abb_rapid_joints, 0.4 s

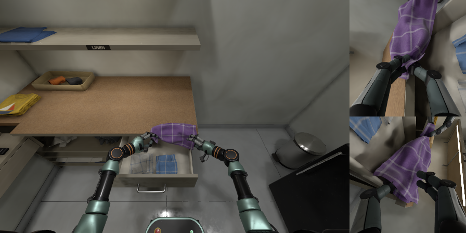R joints -2 5 85 78 -51 -95, 543 -97 794, 60 74 -31, 6 34 94, 36, tips 0 -27 146, 12 26 147, -12 27 147. L joints -3 5 93 67 -47 -51, 555 119 815, 68 -64 -36, -47 0 -88, 0, tips 0 3 145, 12 -2 148, -12 -2 146. Torso joints 705. Base. Head 0 48. Camera 131 0 1465, 67 0 -74, 0 -100 0
T_ROB_R: MoveAbsJ [-1.7,4.7,84.6,77.6,-50.9,-94.5], vmax, fine, tool0;
T_ROB_R: g_MoveTo 36.0;
T_ROB_R: Set_thumb [0.0,-26.7,145.7];
T_ROB_R: Set_index [11.5,26.3,146.6];
T_ROB_R: Set_middle [-11.5,26.6,146.8];
T_ROB_L: MoveAbsJ [-3.5,5.5,92.8,66.5,-46.9,-50.8], vmax, fine, tool0;
T_ROB_L: g_MoveTo 0.0;
T_ROB_L: Set_thumb [0.0,2.6,144.9];
T_ROB_L: Set_index [11.5,-2.4,147.8];
T_ROB_L: Set_middle [-11.5,-1.7,145.8];
Set_torso [705.5];
Set_base [0.0,0.0,0.0];
Set_head [0.0,48.0];

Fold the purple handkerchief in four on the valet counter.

T_ROB_R: MoveAbsJ [-1.2,5.0,84.2,75.8,-51.6,-95.0], vmax, fine, tool0;
T_ROB_R: g_MoveTo 19.7;
T_ROB_R: Set_thumb [0.0,-17.1,145.7];
T_ROB_R: Set_index [11.5,18.4,146.6];
T_ROB_R: Set_middle [-11.5,18.7,146.8];
T_ROB_L: MoveAbsJ [-3.5,5.5,92.7,66.6,-46.9,-50.9], vmax, fine, tool0;
T_ROB_L: Set_thumb [0.0,-21.8,129.0];
T_ROB_L: Set_index [11.5,19.8,134.4];
T_ROB_L: Set_middle [-11.5,16.2,136.1];
